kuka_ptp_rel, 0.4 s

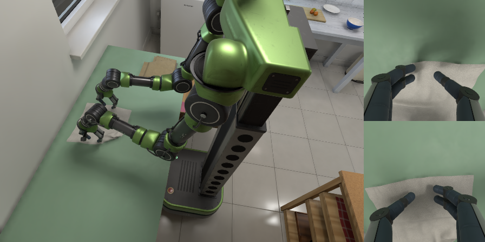R joints -13 11 87 -10 -61 -163, 591 -118 187, -2 0 -100, -100 3 2, 36, tips 0 -27 145, 12 26 147, -12 26 147. L joints -14 12 87 -11 -61 -161, 590 109 187, -2 -1 -100, 100 4 -2, 36, tips 0 28 145, 12 -26 147, -12 -26 146. Torso joints 657. Base. Camera 147 617 1190, 1 -58 -82, -98 -15 9

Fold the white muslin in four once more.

R: PTP_REL {A1 0.18, A2 0.27, A3 -1.15, A4 0.03, A5 0.91, A6 -0.02}
R: GRIP(39.6)
R: SET_thumb({thumb_x 0.0, thumb_y -2.8, thumb_z 0.3})
R: SET_index({index_x 0.0, index_y 2.4, index_z 0.5})
R: SET_middle({middle_x 0.0, middle_y 1.9, middle_z 0.1})
L: PTP_REL {A1 0.00, A2 0.52, A3 -1.37, A4 0.08, A5 0.86, A6 -0.09}
L: GRIP(39.9)
L: SET_thumb({thumb_x 0.0, thumb_y 1.5, thumb_z 0.2})
L: SET_index({index_x 0.0, index_y -1.9, index_z 0.1})
L: SET_middle({middle_x 0.0, middle_y -1.9, middle_z 0.1})
